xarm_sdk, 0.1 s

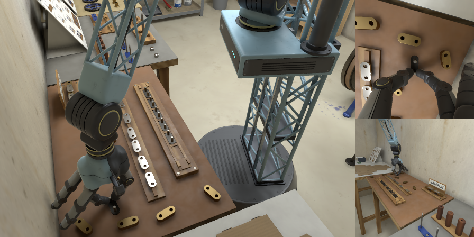R 561 536 30, 6 3 -100, 89 45 6, 4, tips 0 -15 176, 30 121 161, 0 13 178, -30 124 157. Camera 404 949 672, -4 -74 -67, -100 6 -1
arm.set_servo_cartesian([560.9, 536.4, 30.2, 176.3, -0.1, 116.8])
arm.set_gripper_position(25)
arm.move_thumb(0.0, -15.1, 176.4)
arm.move_index(30.3, 120.7, 160.6)
arm.move_middle(0.0, 12.7, 178.4)
arm.move_ring(-30.3, 124.4, 157.1)

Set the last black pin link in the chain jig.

arm.set_servo_cartesian([561.0, 536.4, 29.8, 176.3, 0.0, 116.8])
arm.set_gripper_position(0)
arm.move_thumb(0.0, -6.5, 172.3)
arm.move_index(30.3, 115.0, 164.7)
arm.move_middle(0.0, -1.2, 171.8)
arm.move_ring(-30.3, 117.1, 163.4)
